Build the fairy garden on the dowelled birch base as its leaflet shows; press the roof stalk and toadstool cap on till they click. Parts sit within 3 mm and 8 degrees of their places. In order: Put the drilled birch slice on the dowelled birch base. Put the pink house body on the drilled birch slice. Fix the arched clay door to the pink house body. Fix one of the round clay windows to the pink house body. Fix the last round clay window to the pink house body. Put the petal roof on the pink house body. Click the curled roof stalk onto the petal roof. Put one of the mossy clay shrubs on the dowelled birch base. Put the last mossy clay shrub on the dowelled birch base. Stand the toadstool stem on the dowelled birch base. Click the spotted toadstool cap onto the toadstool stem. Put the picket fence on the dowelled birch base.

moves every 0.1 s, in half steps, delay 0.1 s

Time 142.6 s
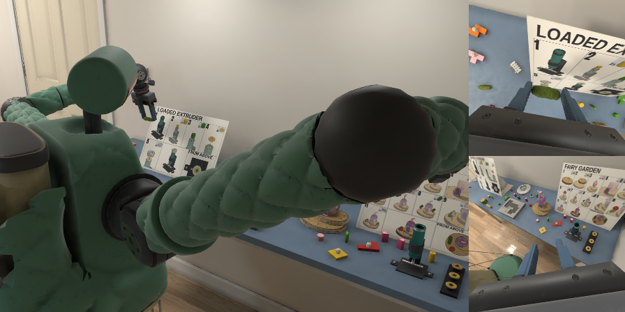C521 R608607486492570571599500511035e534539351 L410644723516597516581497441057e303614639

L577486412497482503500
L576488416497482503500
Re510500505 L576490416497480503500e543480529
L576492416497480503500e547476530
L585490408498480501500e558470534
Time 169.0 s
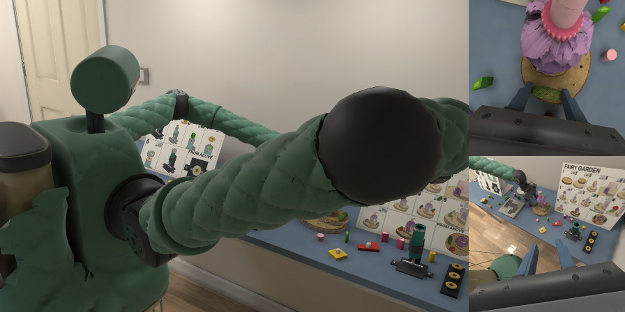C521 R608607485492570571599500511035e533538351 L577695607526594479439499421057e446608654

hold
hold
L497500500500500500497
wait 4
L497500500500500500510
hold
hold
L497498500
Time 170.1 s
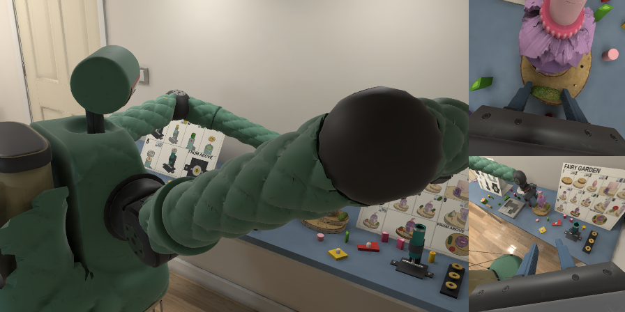C521 R608607485492570571599500511035e533538351 L577696607526594479439499421067e446608654

hold
hold
L494486502e507500496
L490472506e502490499
L485450516497494500500e488484505
L480430523493486501497e477478510
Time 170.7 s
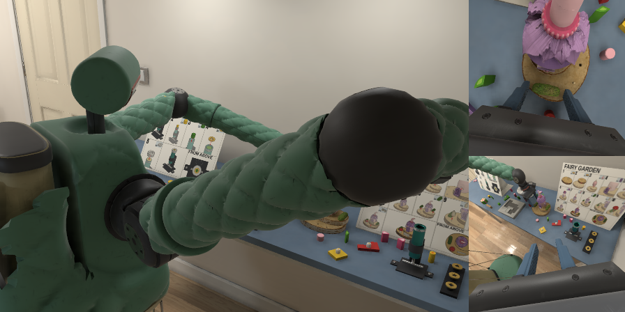C521 R609607485492570571599500511035e533538351 L576692608526594479439499421067e445606655

L472414532491478502500e468468512
L469402540490472504497e461462513
L470398545490468504500e459462511
L470398545490468504497e457466511
L468396546487468503500e460464508
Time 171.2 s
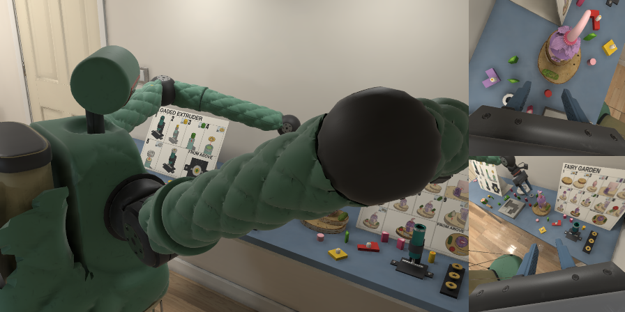C521 R608607485492569571599500511035e533538351 L569669618530593478460491409058e433595659

L467400544487470503497e457468508
L462404551487470503500e454470508
L455410558488468505497e451474508
L447418564488468505500e447480509
L441432567487470503497e443486510
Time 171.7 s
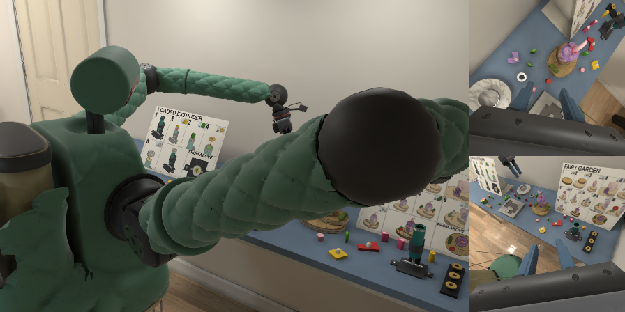C521 R608607485492569571599500511035e533538351 L559643632533591477489479403052e416585661

L435440572487470503500e437490510
L431450576485470505497e434498509
L426456577485470505500e433502508
L425460578485470505497e434504507
L425466578485470505500e436506505
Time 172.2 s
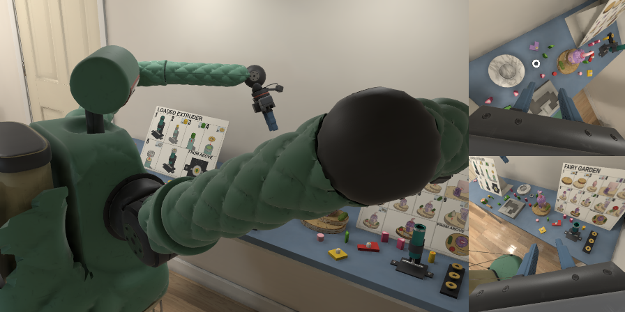C521 R608607485492569571599500511035e533539351 L541630651537589475517467407043e395582664

L425472578487470506497e439506503
L422476581485470505500e439512503
L422478578485470505497e443516501
L419480581485470505500e441512498
L419484581485470505497
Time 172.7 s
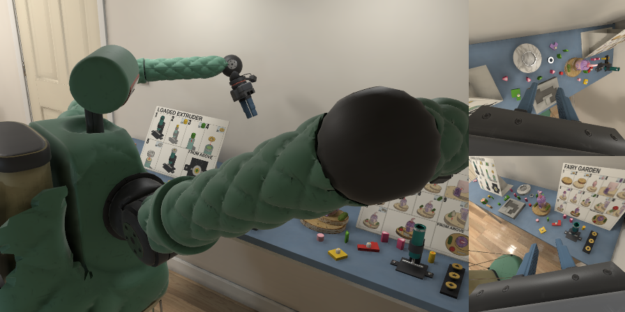C521 R608607485492569571599500511035e533539351 L521623672541588474543456421037e375584664

L419486581485470505500
L420488579484470506497e458514497
L419490581484470506500e459510496
L419492578484472506500e461512494
L419494578484472506500e466512495
